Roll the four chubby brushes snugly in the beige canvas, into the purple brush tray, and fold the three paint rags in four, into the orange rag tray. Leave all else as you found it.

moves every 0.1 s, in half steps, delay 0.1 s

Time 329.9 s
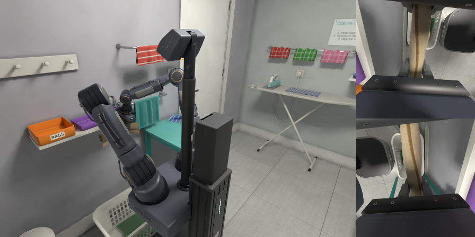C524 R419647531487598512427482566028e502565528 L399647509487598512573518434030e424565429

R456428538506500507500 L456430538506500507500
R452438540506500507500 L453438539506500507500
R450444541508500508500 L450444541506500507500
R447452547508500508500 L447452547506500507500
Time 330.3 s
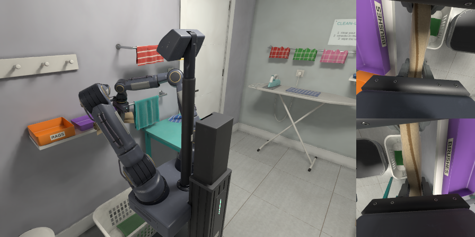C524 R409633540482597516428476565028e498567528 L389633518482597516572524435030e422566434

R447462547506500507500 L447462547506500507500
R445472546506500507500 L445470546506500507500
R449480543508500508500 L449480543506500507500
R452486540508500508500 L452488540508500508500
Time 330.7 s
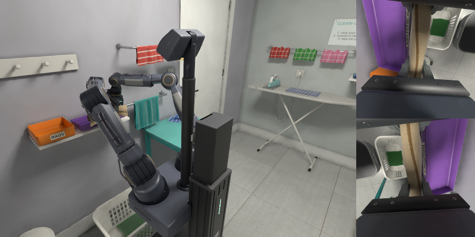C524 R397627550478595520429470564028e489572529 L377627528478596520571530436030e419571443

R456492538508500508500 L456492538508500508500
R460498533506500507500 L461496531506500507500
R468498528506498507500 L468498528506500507500
R483498514 L482498516
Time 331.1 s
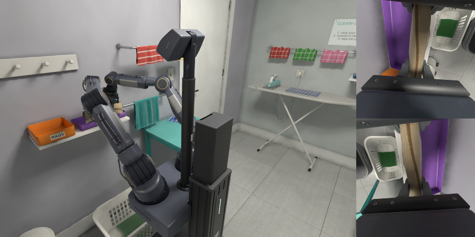C524 R388626557473593524430464562028e481578530 L368626536473593524569536438030e416575449

R497498503
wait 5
L504498500
R503498499
hold
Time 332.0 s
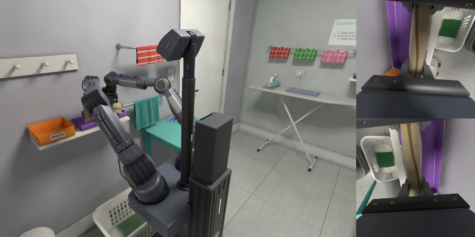C524 R388626558473593525430463562028e481578530 L368626536473593525569537438030e416575450

hold
hold
hold
hold
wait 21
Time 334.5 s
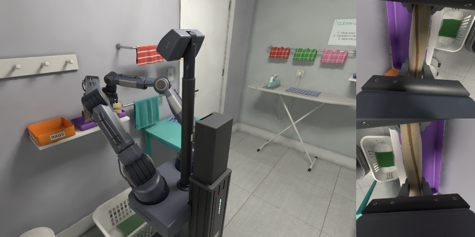C524 R388626558473593525430463562028e481578530 L368626536473593525569537438030e416575450

hold
hold
hold
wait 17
R486502513501500503500 L487502514501500503500
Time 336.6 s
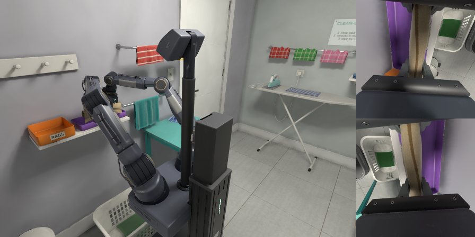C524 R388626558473593525430463562028e481578530 L368626536473593525569537438030e416575450

R470504529503500503500 L470504529503500503500
R460506537503500503500 L463506536503502503500
R461506535505500504500 L463506536505502504500
R470512529505500504500 L470512529
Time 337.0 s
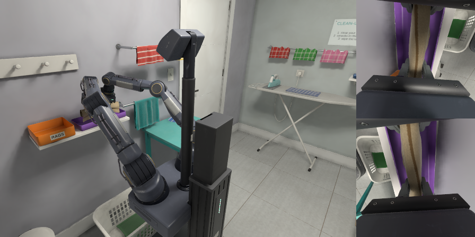C524 R381627564471592526431461561028e475584530 L361627542471592526568539439030e414580455

R479518519 L479518519503500503500
R482522516501500503500 L482522516
R484524513501500503500 L483524514501500503500
R490524509 L490524509
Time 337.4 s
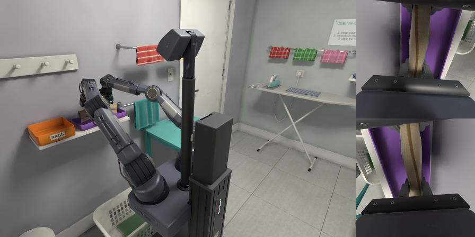C524 R376632569470591528432459561028e468592531 L356632547469591528568542439030e412587462

R497520503 L497520503
R500518500 L502518501
R503518499 L502518501
R501512498 L503512499
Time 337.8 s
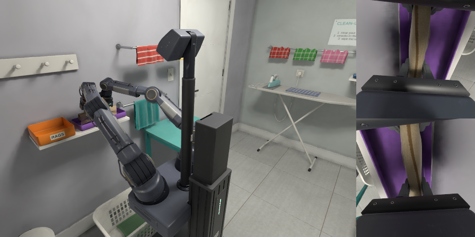C524 R375636570470591528432459561028e468593531 L355636548469591528568542439030e411588462

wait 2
L503498499
R503498499
R503500497 L505502498
R506504496 L506504496
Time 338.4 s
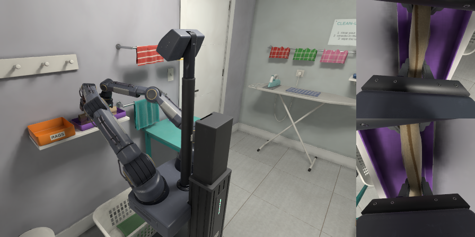C524 R375638570469591528432459561028e468592532 L355638548469591528568542439030e411588462

R506506496 L506504496
R506506496 L506504496
R507504494 L509506495
R509504493 L509506493498502499500
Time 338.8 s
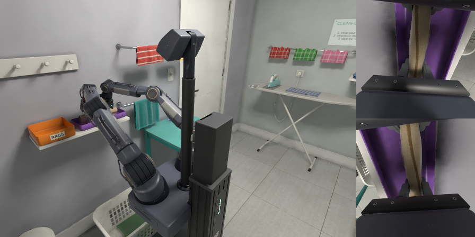C524 R375639569469591528432459561028e469591532 L356639547469591528568542439030e411587461

R510504491498500499500 L509506493
R509506493 L509506493499500497500
R508506492 L509504493499500497500
R508504492 L509502493
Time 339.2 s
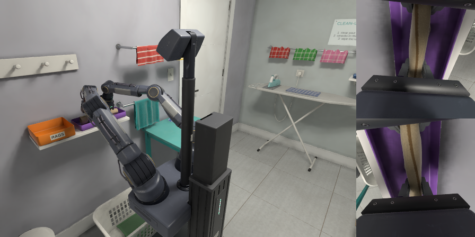C524 R377640568470592527432460561028e471590533 L357641546470591528568541439030e411586460

R508502492499500497500 L509502493498500499500
R508502492 L509502493
R507502494 L509502493
R509500495 L509502495499502497500
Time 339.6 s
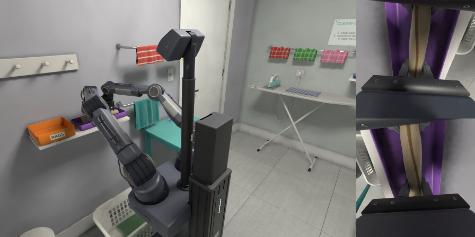C524 R378642567471592526431461561028e471589533 L358642545470592526568540439030e411585459

R506500496
hold
hold
hold
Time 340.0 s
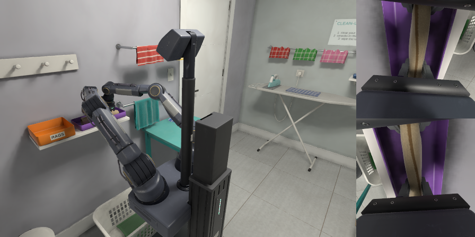C524 R379642566471592526431461562028e472588533 L359642544471592526568539438030e411585458

R503500497495498496500 L503500497495500496500
R503502497492498492500 L506502496492500492500
R503504497491500490500 L505504498491500490500
R504502495491500490500 L504502495491500490500
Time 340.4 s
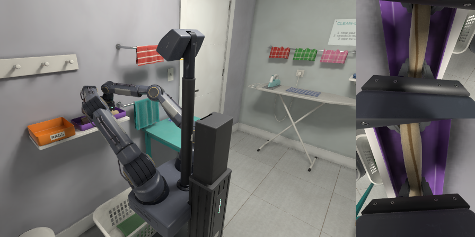C524 R379642566476595522429467563028e469592533 L359643544476594522570533437030e410588461

R504504495491500490500 L504502495490502489500
R504504495491500490500 L506502496490502489500
R503504497490500489500 L506502496490500489500
R506506496491500490500 L506502496491500492500
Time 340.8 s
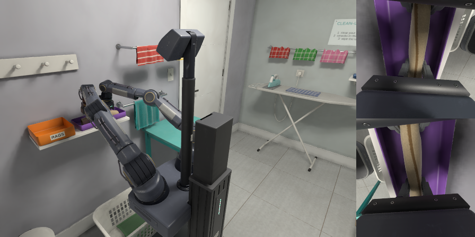C524 R380643566482597516427476565028e465597532 L360644544483597516572524435030e410592466

R506506496494500493500
R506504496 L505500498499502497500
L503498497
hold
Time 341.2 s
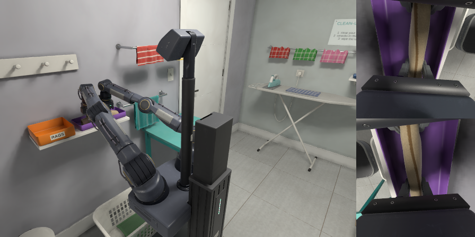C524 R380643565486598512426482565028e458608529 L360644543486598513573519434030e410596469

hold
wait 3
R503502497501500503510 L503498499499500502510
R503502497501500503509 L503498499501500503507
hold
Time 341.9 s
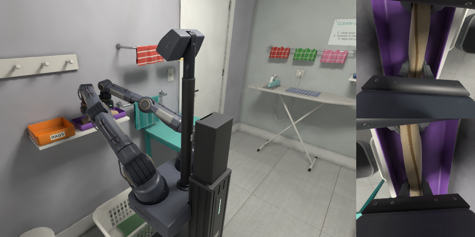C524 R380643565486598513427481565028e459606530 L360644543486598513573519435030e410596469

R503500499502500501511 L503498497500502500512
L501496498
R504496500502500501509 L501496498501500503509
R503498499 L503496499
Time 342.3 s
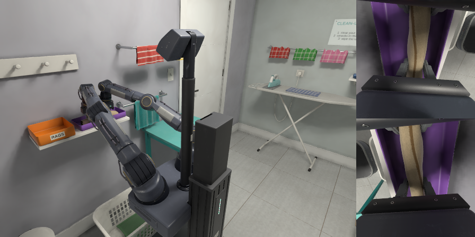C524 R380643565485598514427480565041e460603531 L360644543486598513573520434037e410595469

R503496499499500502504 L501496498502500501512
hold
R504498500502502501504 L503498499500500500504
R503498497502500501500
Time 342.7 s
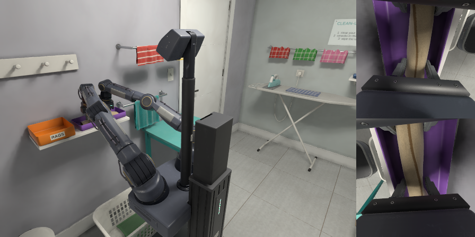C524 R380643566485598513427480565050e461603531 L360643544485598514572521434050e410595468

hold
L501498498
hold
hold
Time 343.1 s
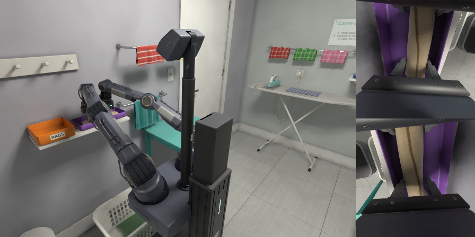C524 R380643565484598514427479565054e461602531 L360643544485598514572521434054e410595468

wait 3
R507500499
hold
R505498498 L503498497
hold
